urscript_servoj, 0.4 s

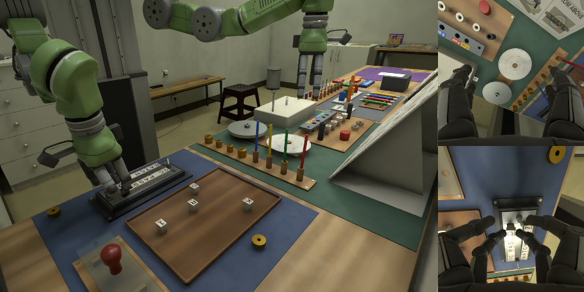R joints 0 -30 47 87 129 144 -62, 356 -171 858, -12 10 -99, -99 -12 10, 46, tips 18 -31 131, 18 31 130, -18 15 149, -18 -16 149. L joints 23 -15 80 48 118 150 -140, 465 364 996, 0 0 -100, 57 -82 0, 126, tips 18 74 147, 18 -74 147, -18 -74 147, -18 74 147. Torso joints 774. Base. Camera 842 -270 1172, -69 57 -45, 65 76 -3
servoj([-0.0031, -0.5254, 0.8245, 1.5253, 2.2504, 2.5181, -1.0737]) # right
rq_move(163) # right
set_thumb([0.018, -0.031, 0.131]) # right
set_index([0.018, 0.031, 0.130]) # right
set_middle([-0.018, 0.015, 0.149]) # right
set_ring([-0.018, -0.016, 0.149]) # right
servoj([0.4070, -0.2637, 1.3988, 0.8450, 2.0676, 2.6103, -2.4401]) # left
rq_move(0) # left
set_thumb([0.018, 0.074, 0.147]) # left
set_index([0.018, -0.074, 0.147]) # left
set_middle([-0.018, -0.074, 0.147]) # left
set_ring([-0.018, 0.074, 0.147]) # left
set_torso([0.774])
set_base([0.000, 0.000, 0.0000])

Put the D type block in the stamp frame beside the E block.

servoj([-0.0030, -0.5203, 0.7956, 1.5446, 2.2880, 2.4866, -1.0479]) # right
rq_move(162) # right
set_thumb([0.018, -0.031, 0.130]) # right
set_middle([-0.018, 0.008, 0.147]) # right
set_ring([-0.018, -0.009, 0.147]) # right
set_base([0.000, 0.000, -0.0001])
